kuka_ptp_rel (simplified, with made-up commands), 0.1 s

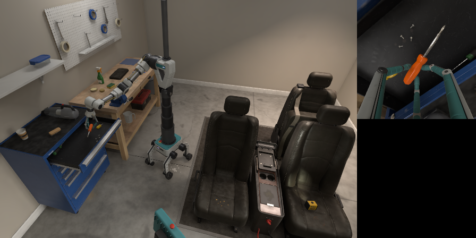R joints 56 8 -34 50 17 -92 59, 767 -263 533, 17 -21 -96, 74 -62 27, 33, tips 0 -23 202, 15 13 203, -22 14 202. Torso joints 493. Base. Camera 1363 1316 1748, -61 -51 -60, -64 76 0

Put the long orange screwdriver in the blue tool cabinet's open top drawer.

PTP_REL {A1 -0.03, A2 -0.46, A3 -0.39, A4 -2.14, A5 0.03, A6 1.97, A7 -0.03}
GRIP(18.0)
